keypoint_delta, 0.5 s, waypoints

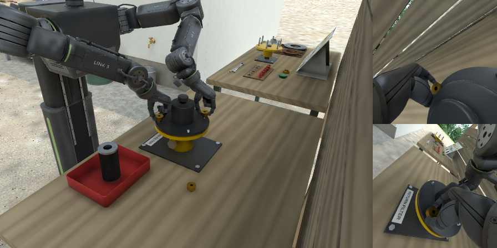R -76 434 771, 0 100 0, 76 0 65, 11, tips 15 24 104, 13 59 105, 6 37 60, -9 34 53, -18 33 48. L 81 435 814, 0 100 0, -99 0 13, 11, tips 11 -23 104, 13 -57 104, 5 -36 60, -8 -34 53, -18 -33 48. Base. Camera 572, 2 51 86, 100 -4 0

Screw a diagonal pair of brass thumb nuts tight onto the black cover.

R500499502504501524496501476t499515495i502484495m500500495r500500498l500500497 L500501501520499514480499488t503486495i502514496m500500495r500500498l500500497 B500500500
